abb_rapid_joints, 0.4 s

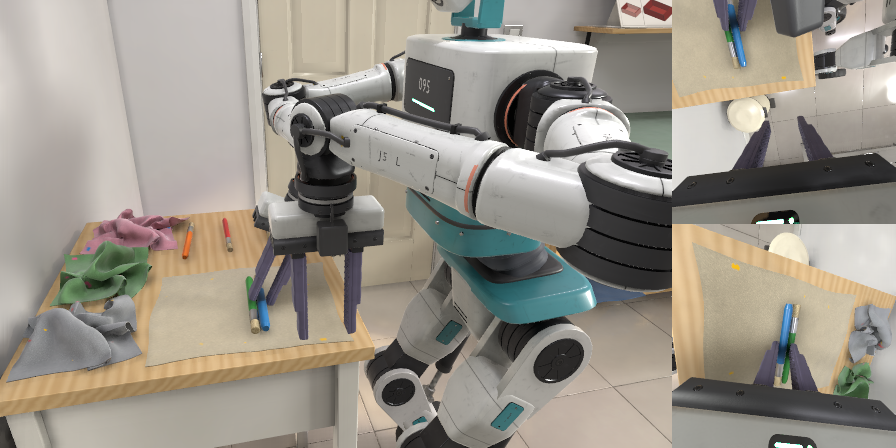R joints 81 0 -95 98 -125 91 9, 440 77 823, 42 0 -91, 91 1 42, 21. L joints 89 66 -84 124 92 -94 -32, 370 275 891, 0 0 -100, -100 -1 0, 51. Torso joints 304. Base. Camera 470 790 1270, -19 -89 -41, -98 21 0
T_ROB_R: MoveAbsJ [80.7,0.3,-94.6,98.2,-124.7,90.7,8.7], vmax, fine, tool0;
T_ROB_R: g_MoveTo 20.5;
T_ROB_L: MoveAbsJ [88.6,66.2,-84.1,123.8,92.1,-94.1,-31.9], vmax, fine, tool0;
T_ROB_L: g_MoveTo 50.5;
Set_torso [304.4];
Set_base [0.0,0.0,0.0];

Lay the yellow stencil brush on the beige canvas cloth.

T_ROB_R: MoveAbsJ [82.0,1.0,-93.1,100.6,-123.1,92.5,9.4], vmax, fine, tool0;
Set_base [-0.1,0.0,0.0];
